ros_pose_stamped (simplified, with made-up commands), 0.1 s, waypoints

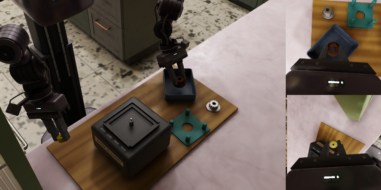R 499 -295 197, 45 -2 -89, -80 -47 -39, 25. L 483 222 62, 52 -3 -85, -6 -100 0, 34. Base. Camera 1005 -466 904, -49 46 -74, 68 73 1
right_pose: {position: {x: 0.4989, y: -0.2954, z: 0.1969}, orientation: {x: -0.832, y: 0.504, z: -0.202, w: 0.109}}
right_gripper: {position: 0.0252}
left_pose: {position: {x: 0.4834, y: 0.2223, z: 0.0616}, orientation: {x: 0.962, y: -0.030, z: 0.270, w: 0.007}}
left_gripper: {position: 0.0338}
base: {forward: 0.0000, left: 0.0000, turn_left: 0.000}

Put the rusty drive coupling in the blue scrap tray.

right_pose: {position: {x: 0.4989, y: -0.2953, z: 0.1969}, orientation: {x: -0.832, y: 0.504, z: -0.202, w: 0.109}}
right_gripper: {position: 0.0000}
left_pose: {position: {x: 0.4826, y: 0.2221, z: 0.0498}, orientation: {x: 0.962, y: -0.036, z: 0.270, w: 0.014}}
left_gripper: {position: 0.0000}
base: {forward: -0.0002, left: -0.0001, turn_left: 0.000}
